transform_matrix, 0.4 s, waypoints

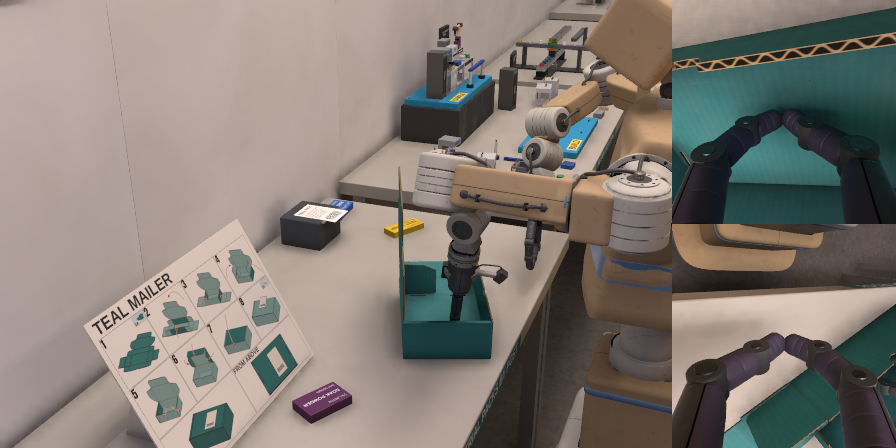R 268 -206 873, -6 50 -86, -1 86 50, 0, tips 0 -7 146, 0 7 146. L 366 6 826, 14 -14 -98, -26 95 -17, 0, tips 0 7 146, 0 -8 147. Base. Camera -67 1374 1662, 41 -82 -40, -90 -44 -3
right matrix: -0.998 -0.006 -0.065 0.268 -0.037 0.865 0.501 -0.206 0.053 0.502 -0.863 0.873; gripper: 0.000; thumb: 0.000 -0.007 0.146; index: 0.000 0.007 0.146
left matrix: -0.956 -0.258 0.138 0.366 -0.277 0.951 -0.139 0.006 -0.095 -0.171 -0.981 0.826; gripper: 0.000; thumb: 0.000 0.007 0.146; index: 0.000 -0.008 0.147
base: 0.000 0.000 0.000

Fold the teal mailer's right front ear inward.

right matrix: -0.998 -0.006 -0.065 0.268 -0.037 0.865 0.501 -0.206 0.053 0.502 -0.863 0.872; thumb: 0.000 -0.005 0.145; index: 0.000 0.003 0.144
left matrix: -0.908 -0.387 0.161 0.377 -0.407 0.906 -0.115 0.012 -0.102 -0.170 -0.980 0.828; thumb: 0.000 -0.004 0.141; index: 0.000 0.007 0.140
